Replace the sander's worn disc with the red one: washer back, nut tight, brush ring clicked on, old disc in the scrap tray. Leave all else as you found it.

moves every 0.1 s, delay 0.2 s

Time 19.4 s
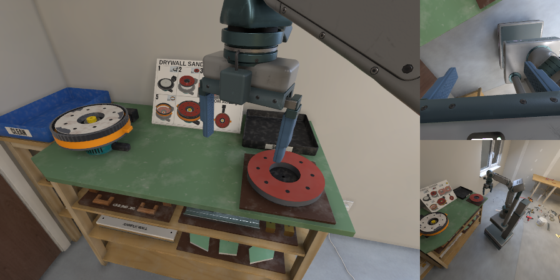C534 R512543312500600500583500444110e545521238 E533534

hold
R500498500
R500493500e500493500
R500485500e500484500
R500478500e500478500
R500473500e500478502
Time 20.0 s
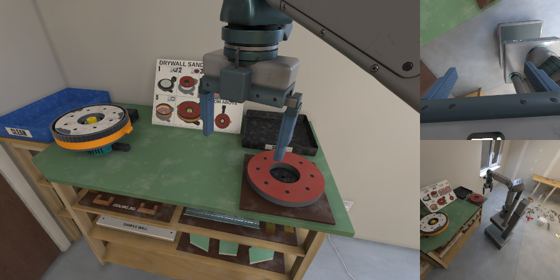C534 R512543312500600500583500444110e545522239 E533534

R500474500e499478502
R500475500e500478501
R501477500e500478500
R500478500e500478500
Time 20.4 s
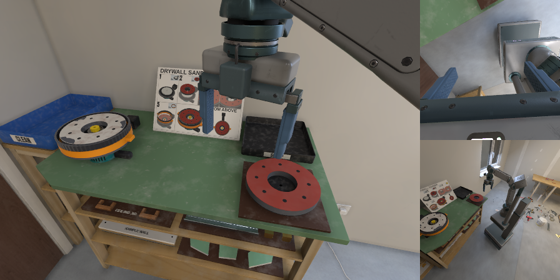C534 R512541312500600500583500444110e544522239 E533534

R500479500e500478499
R500479499e500478499
R500478499e500478499
R500478500e500478500
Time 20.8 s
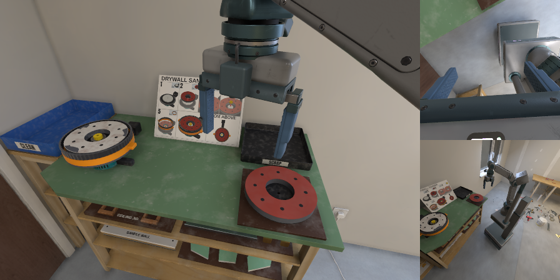C534 R512541312500600500583500444110e544522239 E533534

R500479500e500478500
R501482500e501478498
R500488500e501481497
R500495500
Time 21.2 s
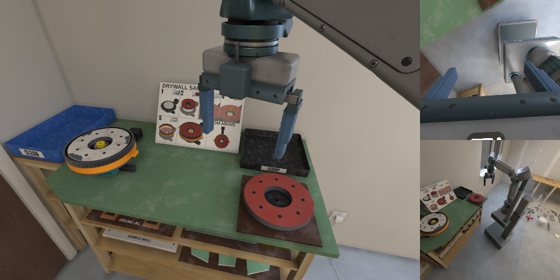C534 R512542312500600500583500444110e544522239 E533534

hold
hold
hold
hold
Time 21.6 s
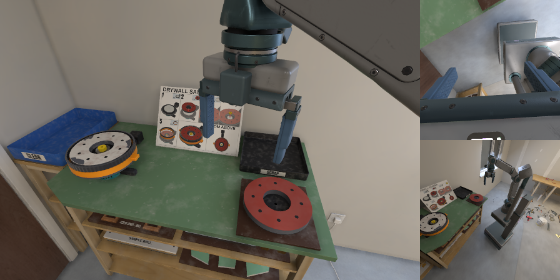C534 R512543312500600500583500444110e545521238 E533534

hold
B500500504
B500500510
B500500518
B500500525
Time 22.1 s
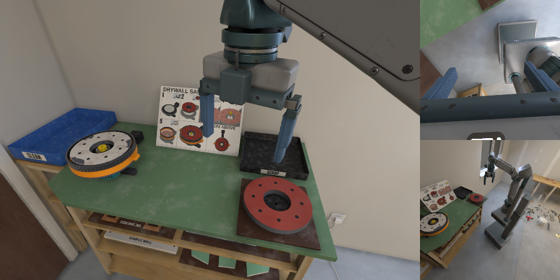C534 R512543312500600500583500444110e545521238 E533534

B500500532
B500500538
R499499499 B500500544
B500500549
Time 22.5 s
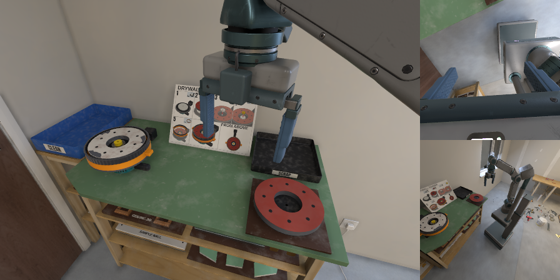C534 R512543312500600500583500444110e545521238 E533534

B500500554
R500500500 B500500559
B500500565
B500500570
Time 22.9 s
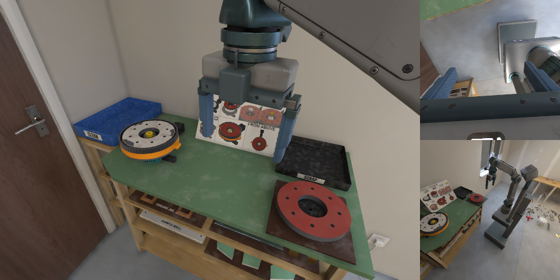C534 R512543311500600500583500444110e545521238 E533534

B500500574
R500500500 B500500577
B500500581
B500500584
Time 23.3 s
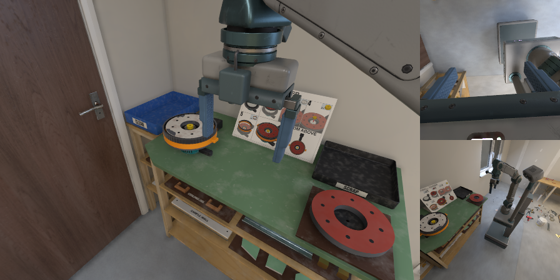C534 R512543312500600500583500444110e545521238 E533534

B500500587
B500500589
B500500591
B500500592
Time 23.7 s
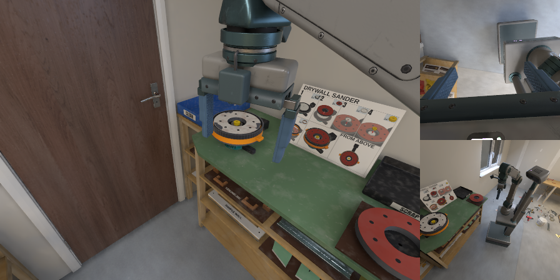C534 R512543312500600500583500444110e545521238 E533534

B500500592
B500500592
B500500591
B500500590
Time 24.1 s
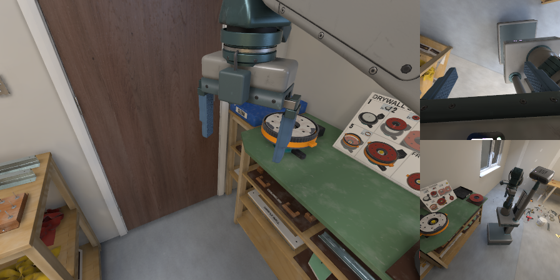C534 R512543312500600500583500444110e545521238 E533534

B500500589
B500500587
B500500584
B500500581
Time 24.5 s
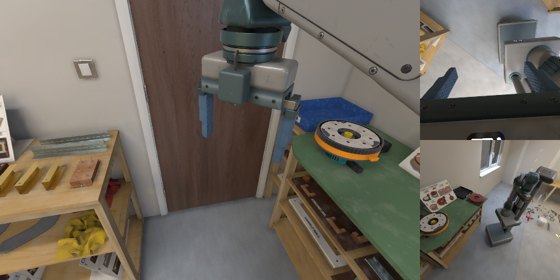C534 R512543312500600500583500444110e545521238 E533534

B500500578
B500500574
B500500569
B500500564
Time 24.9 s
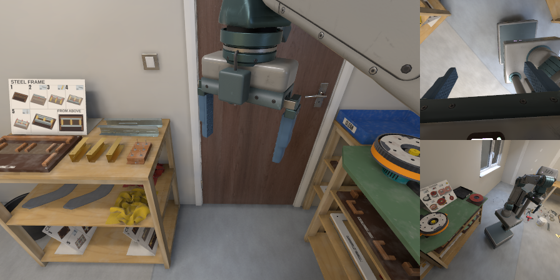C534 R512543312500600500583500444110e545521238 E533534

B500500559
B500500553
B500500547
B500500541
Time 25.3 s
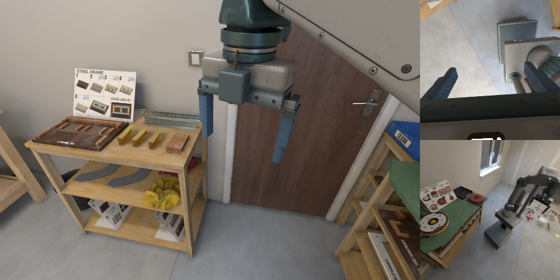C534 R512543312500600500583500444110e545521238 E533534

B500500536
B500500530
R501500500 B500500523
B500500516
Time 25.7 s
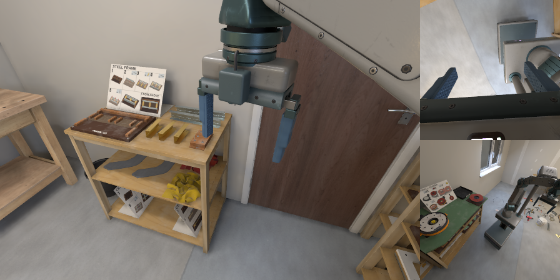C534 R512543312500600500583500444110e545521238 E533534

B500500509
B502500503
B511500500
B526500499
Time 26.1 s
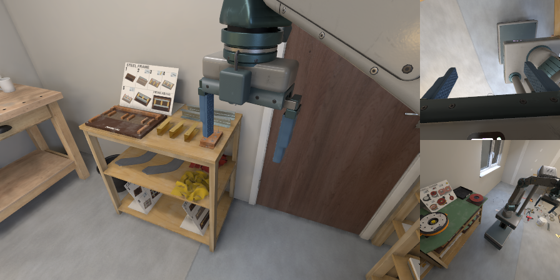C534 R512543312500600500583500444110e545521238 E533534

B541500499
B553500499
R501500501 B560500500
B562500500
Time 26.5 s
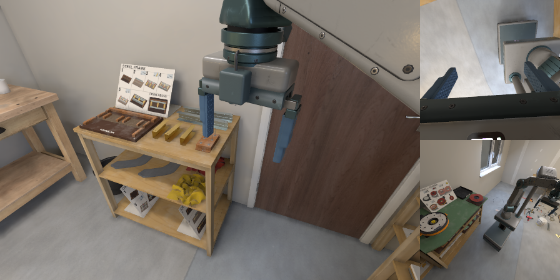C534 R512543312500600500583500444110e543521236 E533534

B560500500
B553500500
B542500500
B527500500
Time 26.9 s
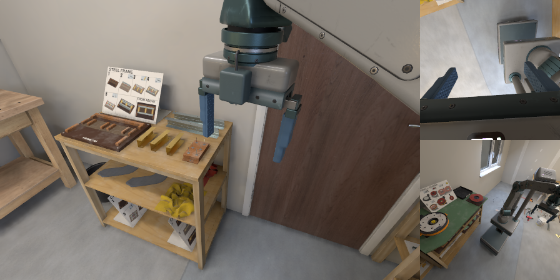C534 R512543312500600500583500444110e543521236 E533534

B512500500
B503500497
B501500490
B504500480
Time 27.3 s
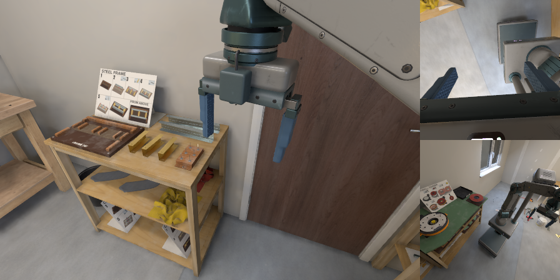C534 R512543312500600500583500444110e544521238 E533534

B507500470
R501500501 B509500462
B510500455
R501500500 B512499448
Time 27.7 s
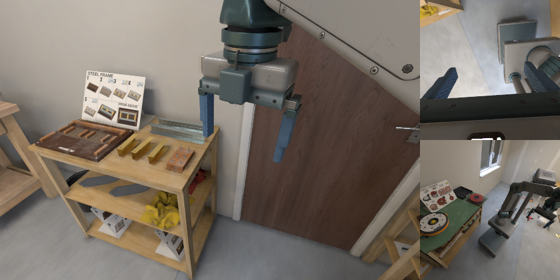C534 R512543312500600500583500444110e544521238 E533534

B514499442
B516499436
R501500500 B517499431
R501500500 B518499426
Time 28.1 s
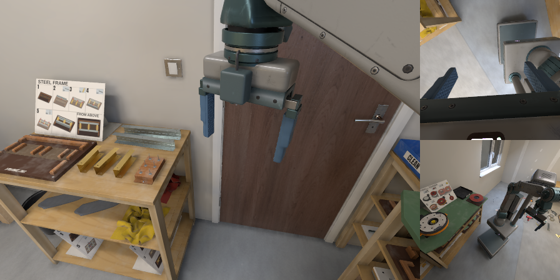C534 R512543312500600500583500444110e544521238 E533534

B519499421
B520498417
B520498413
B520498412
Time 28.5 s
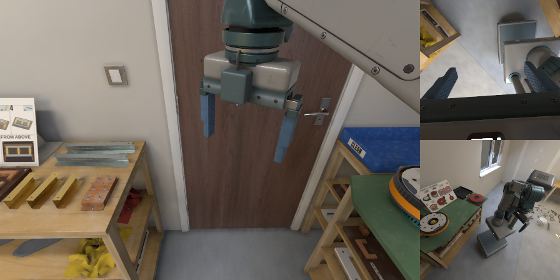C534 R512543312500600500583500444110e544521238 E533534

B521498412
B522498412
B521498412
B521498413
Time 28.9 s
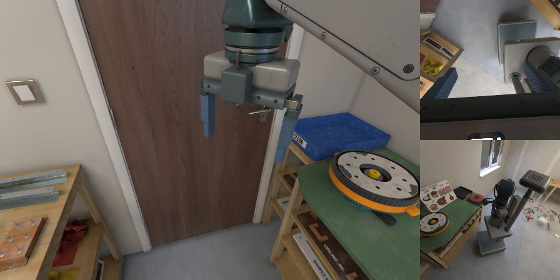C534 R512543312500600500583500444110e544521238 E533534

B520498415
B520498418
B519498422
B518498426
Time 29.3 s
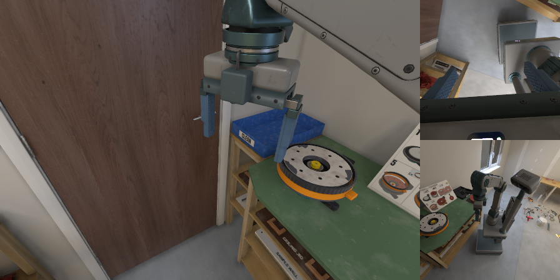C534 R512543312500600500583500444110e544521237 E533534

B516498432
B515498437
B514499444
B512499450
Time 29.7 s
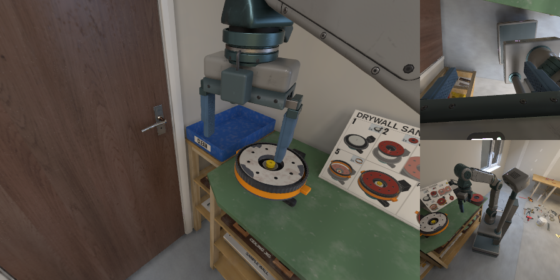C534 R512543312500600500583500444110e544521238 E533534

B510499457
B508499463
B507499472
R499500500 B505499480
